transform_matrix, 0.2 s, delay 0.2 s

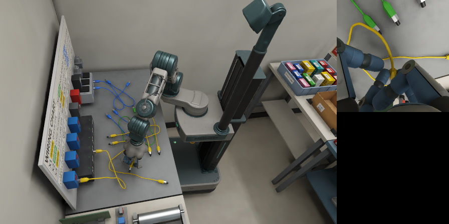R 426 320 908, 10 8 -99, -36 93 4, 33, tips 0 -31 128, -24 0 98, 0 21 155, -21 0 155. Base. Camera 415 835 1916, -15 -62 -77, -99 12 10
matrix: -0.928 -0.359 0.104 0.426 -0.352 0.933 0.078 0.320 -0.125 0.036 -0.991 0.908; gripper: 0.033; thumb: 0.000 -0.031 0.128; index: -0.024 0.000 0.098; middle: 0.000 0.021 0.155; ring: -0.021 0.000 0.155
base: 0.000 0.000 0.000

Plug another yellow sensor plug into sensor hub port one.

matrix: -0.976 -0.083 0.200 0.450 -0.071 0.995 0.069 0.320 -0.205 0.053 -0.977 0.911; gripper: 0.018; index: -0.023 0.000 0.098; middle: 0.000 0.010 0.149; ring: -0.010 0.000 0.150
